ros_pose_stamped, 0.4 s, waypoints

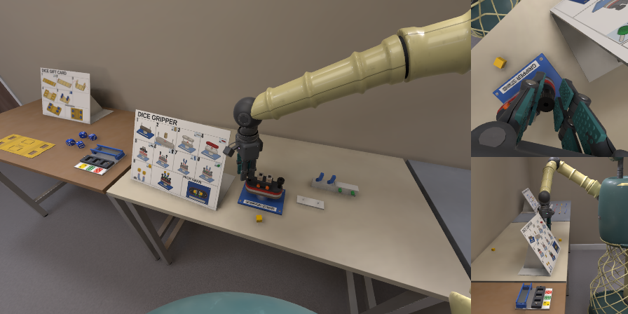R 608 12 131, -1 0 -100, 92 39 -1, 24. Base. Camera 135 7 604, 76 7 -65, 9 -100 0
pose: {position: {x: 0.6080, y: 0.0124, z: 0.1308}, orientation: {x: -0.552, y: -0.834, z: 0.003, w: 0.004}}
gripper: {position: 0.0238}
base: {forward: 0.0000, left: 0.0000, turn_left: 0.000}

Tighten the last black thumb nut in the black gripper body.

pose: {position: {x: 0.6221, y: 0.0117, z: 0.1308}, orientation: {x: -0.866, y: -0.500, z: 0.000, w: 0.000}}
gripper: {position: 0.0202}
base: {forward: -0.0001, left: 0.0001, turn_left: 0.000}
